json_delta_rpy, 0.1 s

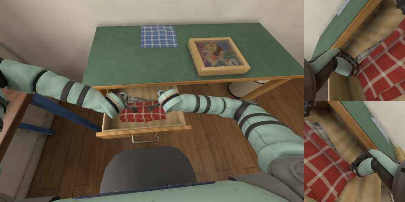R 439 -84 735, -4 0 -100, 100 0 -4, 0, tips 10 41 101, 17 39 102, 2 46 105. L 439 102 734, -4 0 -100, -100 1 4, 0, tips 13 -36 102, 17 -48 104, 3 -48 103. Base. Head -5 50. Camera 185 -7 1256, 45 -6 -89, -9 -100 2

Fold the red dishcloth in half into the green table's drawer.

{"right": {"position": {"x": 2.0, "y": -0.1, "z": -2.0}, "rotation": {"roll": 0.0, "pitch": -0.4, "yaw": 0.0}}, "left": {"position": {"x": 1.9, "y": 0.4, "z": -1.7}, "rotation": {"roll": 0.0, "pitch": -0.3, "yaw": 0.0}}}
